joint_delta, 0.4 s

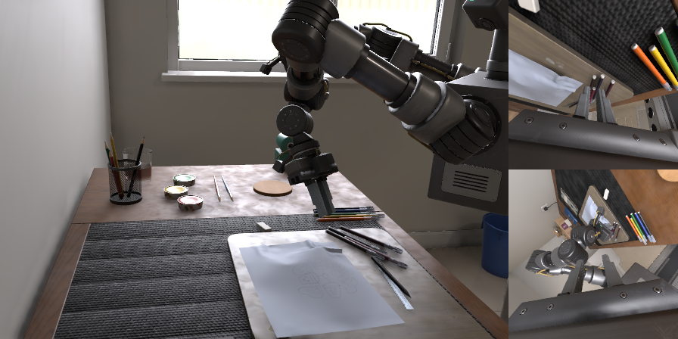R joints 112 -12 -93 38 -64 79 -23, 500 173 303, -56 69 -46, -5 -58 -81, 33. L joints -48 143 36 131 -70 39 -36, 295 370 64, -54 18 -83, -32 -95 0, 13. Torso joints 520. Camera -126 1285 469, 53 -79 -31, -82 -57 4

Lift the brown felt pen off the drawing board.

R500499499499501500501500 L495477487525505472512500
